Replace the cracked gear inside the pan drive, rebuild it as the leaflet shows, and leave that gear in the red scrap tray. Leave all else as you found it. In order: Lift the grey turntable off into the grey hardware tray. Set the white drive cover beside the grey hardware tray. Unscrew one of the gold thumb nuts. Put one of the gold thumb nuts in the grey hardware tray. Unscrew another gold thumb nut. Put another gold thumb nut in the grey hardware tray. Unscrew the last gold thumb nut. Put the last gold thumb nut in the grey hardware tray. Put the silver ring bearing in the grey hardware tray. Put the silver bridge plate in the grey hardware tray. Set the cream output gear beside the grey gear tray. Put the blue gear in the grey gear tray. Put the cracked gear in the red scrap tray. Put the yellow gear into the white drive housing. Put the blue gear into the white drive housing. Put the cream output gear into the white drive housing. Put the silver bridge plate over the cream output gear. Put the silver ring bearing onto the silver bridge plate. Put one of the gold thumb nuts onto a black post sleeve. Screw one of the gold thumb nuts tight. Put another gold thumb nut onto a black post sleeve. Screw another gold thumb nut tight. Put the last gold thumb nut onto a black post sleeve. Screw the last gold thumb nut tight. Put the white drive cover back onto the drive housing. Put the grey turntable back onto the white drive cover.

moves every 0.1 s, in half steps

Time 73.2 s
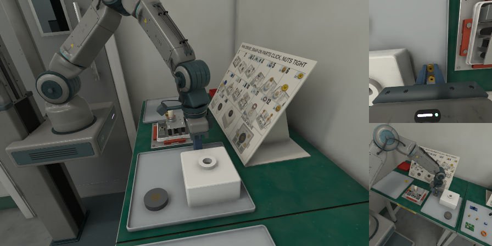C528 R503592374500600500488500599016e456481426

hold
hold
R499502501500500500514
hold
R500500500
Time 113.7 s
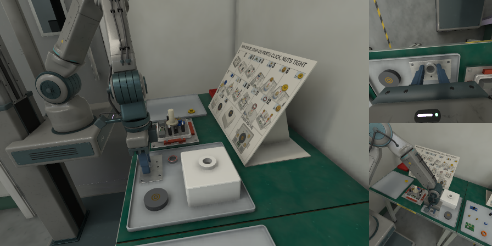C528 R467592362500600500488500599031e445471420

hold
hold
hold
R500502500500500500512
hold
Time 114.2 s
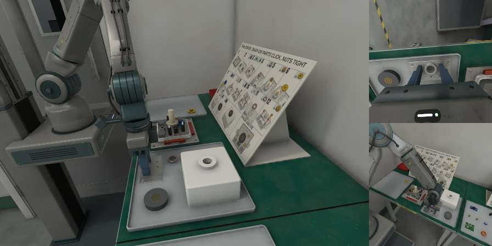C528 R467593362500600500488500599043e445471420

R500500500
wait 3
R500486500e499498513
R500468503e489490520
R504446513
R510430527500500500490
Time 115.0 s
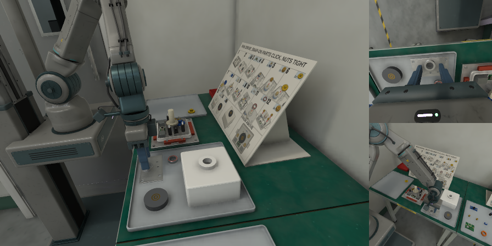C528 R467586363501600500488500599043e442469424

R517428551
R524436572
R528448585
R530460592e455482554
R531470596e462488552
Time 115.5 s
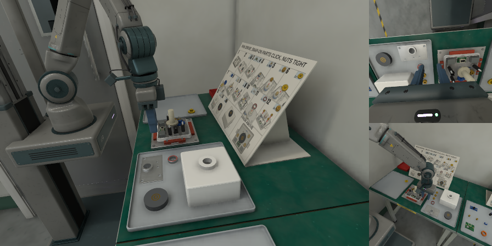C528 R473570382501600500488500599033e428460438

R531478599
R533488598
R531496593
R526508573
R514518548
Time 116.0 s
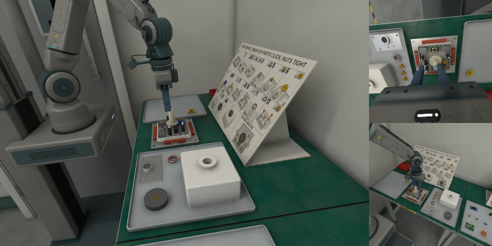C528 R481568407500600499488501599033e422459448

R509528523
R503536506e525516511
R500532500
R499520499
R500510500
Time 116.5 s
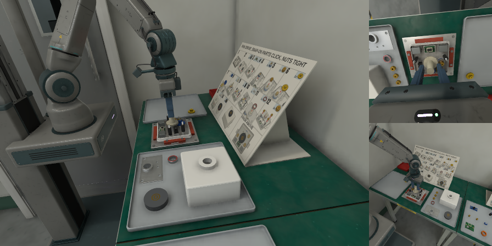C528 R482575410500600500488500599033e426462451

R500508500
R500504500
hold
R500498500500500500467
hold
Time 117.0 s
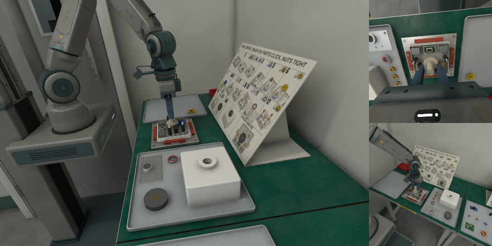C528 R482576410500600500488500599019e427463451

hold
hold
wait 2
R500468500
R499440501
R490442516
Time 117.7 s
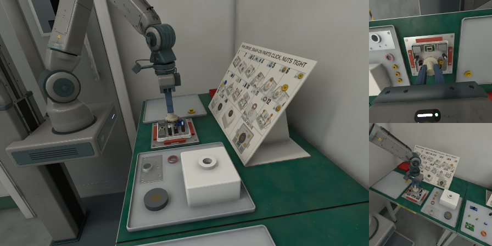C528 R482569410500600500488500599018e422460450

R482462535
R469474562e436478504
R458482582e426476500
R452494591e428480493
R452508591e439486493
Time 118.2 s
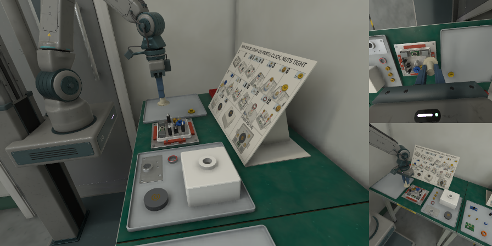C528 R473563427500600499488501599018e404454449

R455528588e459494504
R458546582e480502523
R468564564503500500500e507512541
R477576542
R489568523
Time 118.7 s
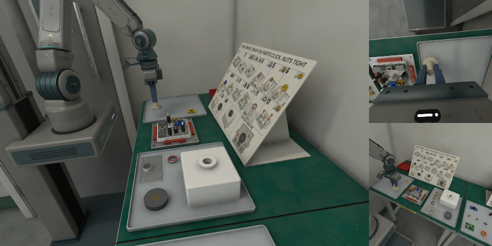C528 R463577446500600500488500599018e402456457

R494550508
R499532501
R500520500500500500500
R500512500
R500508500
